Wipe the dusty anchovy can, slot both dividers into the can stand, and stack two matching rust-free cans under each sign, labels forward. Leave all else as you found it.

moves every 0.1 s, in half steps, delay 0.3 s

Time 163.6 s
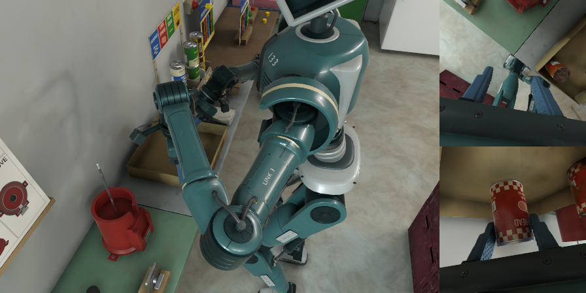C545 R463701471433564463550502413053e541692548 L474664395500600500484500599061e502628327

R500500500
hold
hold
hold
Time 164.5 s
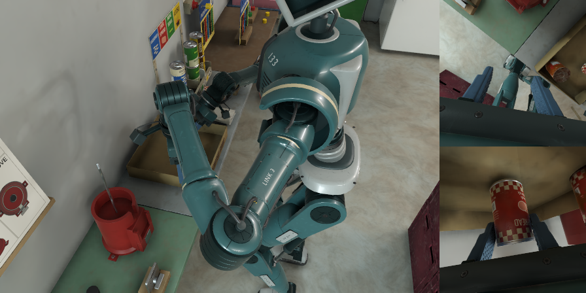C545 R463706471433564463548500412054e542692549 L474664395500600500484500599061e502628327

R503500502
R512490507
R521480512
R529472515503500500500
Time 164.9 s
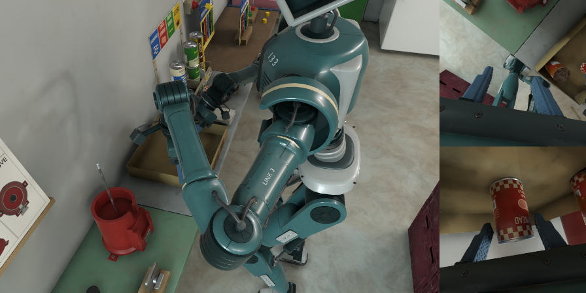C545 R463706471433564463548500412066e542691550 L474664395500600500484500599061e502628327

R531466516505498494500
R515464507513492480500
R498466496525484464500
R487466490538478454500
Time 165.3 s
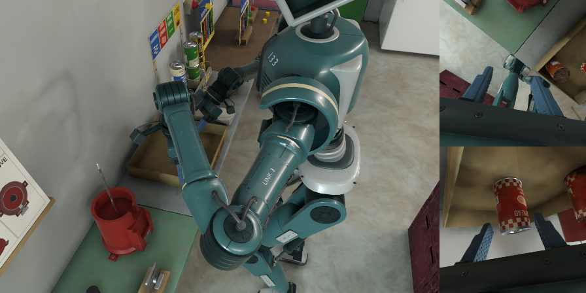C545 R469701474434566463549500413066e543689553 L474664395500600500484500599061e502628327

R484466488545472449500e349426441
R484476485546470444500e359396444
R481484488547472443503e375374446
R483490492538478454500e410386450
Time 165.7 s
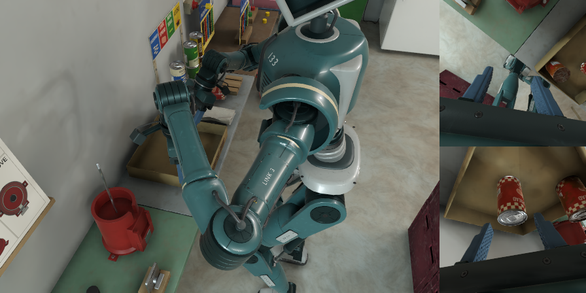C545 R467693473464590476562504422066e516678545 L474664395500600500484500599061e502628327

R488492496527486468500e445416460
R494494498515492484500e473454476
hold
hold
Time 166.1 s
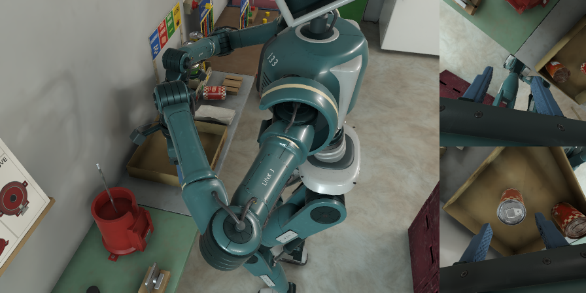C545 R463691471501600501575500434069e496655534 L474664395500600500484500599061e502628327

hold
R497514500e501494506
R496530499500502500500e499488507
R496542499e499490507
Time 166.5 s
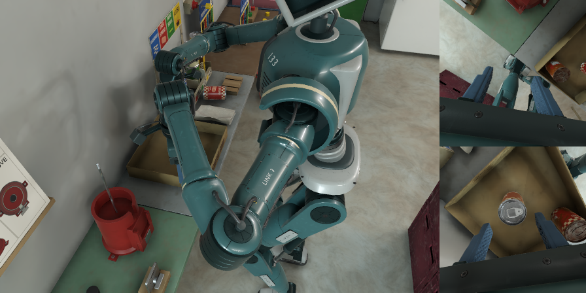C545 R463690471503600503577500436069e495653533 L474664395500600500484500599061e502628328

R498550499500502500500e501496506
R498544499e504504505
R500532500499500502473
R500516500
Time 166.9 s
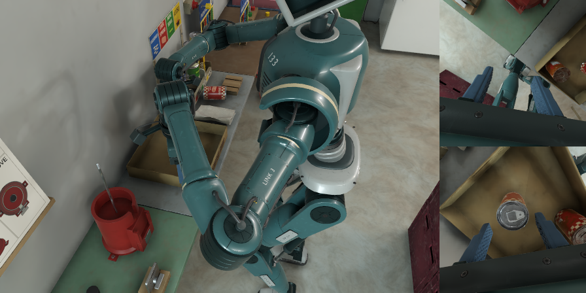C545 R462699471503600504576500435069e494651535 L474664395500600500484500599061e502628327

hold
hold
R500498500
R500486500
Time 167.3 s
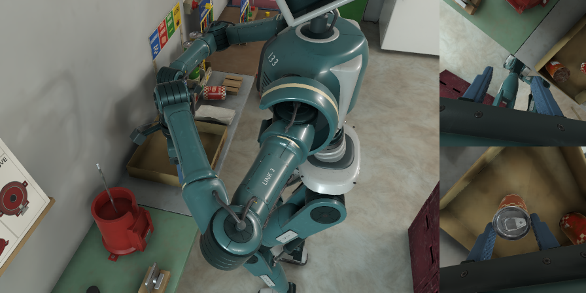C545 R462703471502600503576500435054e495652535 L474664395500600500484500599061e502628327

R500466500
R500442500
R502424501e489452504
R505422506501498498500e491440511
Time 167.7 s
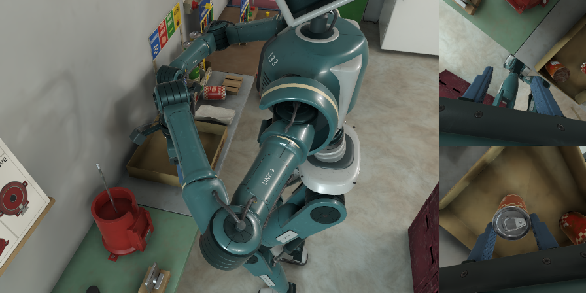C545 R462700471502600503576500435053e495651535 L474664395500600500484500599061e502628327

R508430516501496498500e497432520
R520454543500488500500e513444545
R533474571500480500500
R543488592500476500500
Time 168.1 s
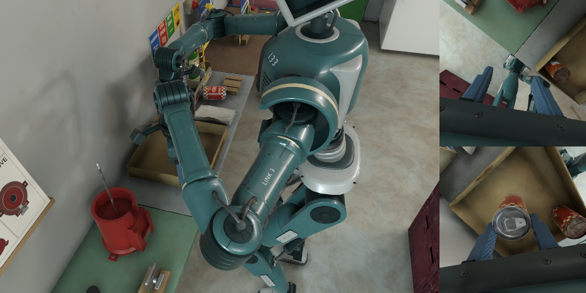C545 R463684472502600503577500436053e493639538 L474664395500600500484500599061e502628327

R547494600500472500500
R549498604501470498500
R547498602501472498500
R544500603501474498500
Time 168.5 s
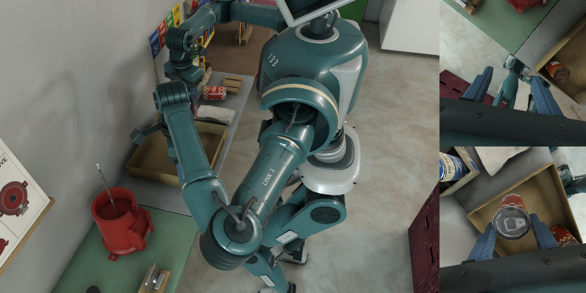C545 R472681491501600503587501451053e503635556 L474664395500600500484500599061e502628328

R537502599501478498500
R524504592501484498500
R512506585501490498500
R501508580
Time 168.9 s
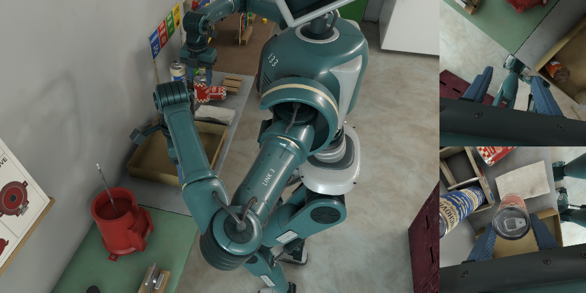C545 R481681513501600504595501469053e522635573 L474664395500600500484500599061e502628327

R491508577
R481508561
R471506544
R461502528e488494496
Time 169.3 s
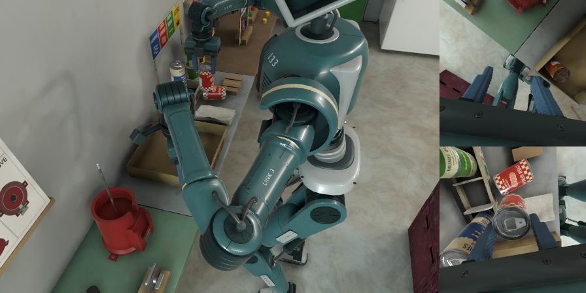C545 R482683531501600504596500473053e536635580 L474664395500600500484500599061e502628327

R454500520
R449500516
R449502514
R456502511
